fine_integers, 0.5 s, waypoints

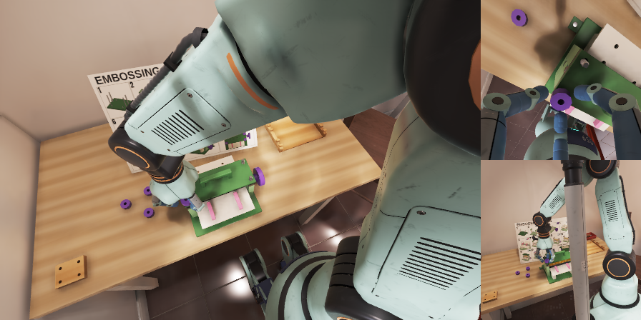R 260 238 136, 0 0 -100, 2 -100 0, 37, tips 0 -26 146, 23 14 146, -22 13 146. Base. Head -22 60. Camera 39 185 642, 46 -19 -87, -37 -93 0
25974,23778,13588,31404,306,4,3655,0,-2599,14600,2325,1365,14629,-2248,1282,14620,0,0,0,-3831,10481

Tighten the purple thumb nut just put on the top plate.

25978,23785,13606,26030,17562,32,3745,0,-2623,14598,2346,1370,14641,-2291,1315,14618,-8,2,0,-3824,10458
